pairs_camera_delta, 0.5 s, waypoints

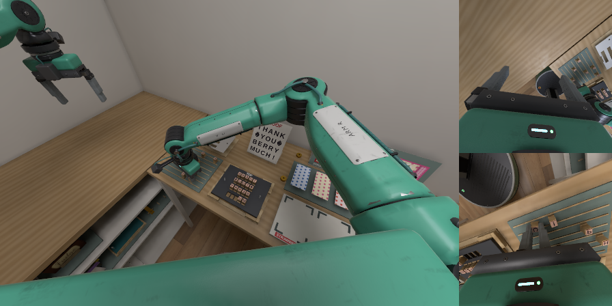R -157 99 622, 0 65 76, -75 -49 43, 13. L -478 -177 498, 0 65 76, 99 -9 8, 110. Camera 562, 0 -65 -76

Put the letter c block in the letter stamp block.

R: position x=+4 y=-20 z=-27 rotation rx=+0.3 ry=-4.0 rz=-4.0 grip=-5 | L: position x=+0 y=+0 z=+0 rotation rx=+0.1 ry=+0.0 rz=+0.0
